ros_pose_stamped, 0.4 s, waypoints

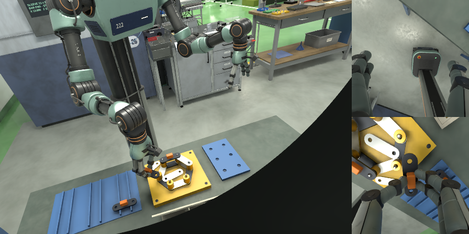R 473 -335 113, 0 0 -100, 25 -97 0, 10, tips 0 -12 144, 12 15 147, -12 15 147. L 497 261 209, 0 0 -100, 0 -100 0, 126, tips 0 75 145, 12 -74 147, -12 -74 147. Base. Camera 937 -578 680, -61 55 -58, 73 67 -14
right_pose: {position: {x: 0.4734, y: -0.3347, z: 0.1132}, orientation: {x: 0.992, y: 0.126, z: 0.000, w: 0.002}}
right_gripper: {position: 0.0095}
right_thumb: {thumb_x: 0.0000, thumb_y: -0.0116, thumb_z: 0.1444}
right_index: {index_x: 0.0115, index_y: 0.0150, index_z: 0.1472}
right_middle: {middle_x: -0.0115, middle_y: 0.0149, middle_z: 0.1474}
left_pose: {position: {x: 0.4975, y: 0.2613, z: 0.2092}, orientation: {x: 1.000, y: 0.000, z: -0.001, w: 0.001}}
left_gripper: {position: 0.1261}
left_thumb: {thumb_x: 0.0000, thumb_y: 0.0751, thumb_z: 0.1454}
left_index: {index_x: 0.0115, index_y: -0.0741, index_z: 0.1465}
left_middle: {middle_x: -0.0115, middle_y: -0.0741, middle_z: 0.1465}
base: {forward: 0.0000, left: 0.0000, turn_left: 0.000}

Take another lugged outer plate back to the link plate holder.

right_pose: {position: {x: 0.4130, y: -0.3994, z: 0.0884}, orientation: {x: 0.909, y: 0.417, z: -0.003, w: 0.000}}
right_gripper: {position: 0.0000}
right_thumb: {thumb_x: 0.0000, thumb_y: 0.0127, thumb_z: 0.1303}
right_index: {index_x: 0.0115, index_y: -0.0066, index_z: 0.1361}
right_middle: {middle_x: -0.0115, middle_y: -0.0088, middle_z: 0.1357}
left_pose: {position: {x: 0.4970, y: 0.2603, z: 0.2097}, orientation: {x: 1.000, y: 0.000, z: -0.001, w: 0.000}}
base: {forward: 0.0000, left: -0.0001, turn_left: 0.000}
